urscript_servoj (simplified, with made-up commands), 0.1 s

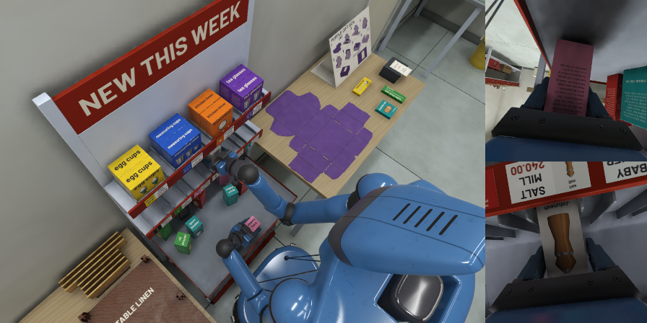R joints -23 29 118 -21 -85 13, 660 -53 1046, 90 0 -44, 0 100 0, 74. L joints -11 -8 113 56 -90 -73, 369 -31 758, -3 -84 -54, 100 -4 0, 60. Torso joints 538. Base. Camera 191 387 2160, 28 -40 -87, -74 -67 7
right: servoj([-0.4037, 0.4988, 2.0564, -0.3598, -1.4788, 0.2199])
right: rq_move(55)
left: servoj([-0.1989, -0.1437, 1.9650, 0.9741, -1.5735, -1.2755])
left: rq_move(93)
set_torso([0.538])
set_base([0.000, 0.000, 0.0000])

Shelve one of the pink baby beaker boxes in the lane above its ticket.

right: servoj([-0.4044, 0.4987, 2.0577, -0.3605, -1.4796, 0.2197])
left: servoj([-0.2009, -0.1804, 2.0451, 0.9396, -1.5057, -1.1756])
left: rq_move(101)
set_base([0.000, 0.000, -0.0001])
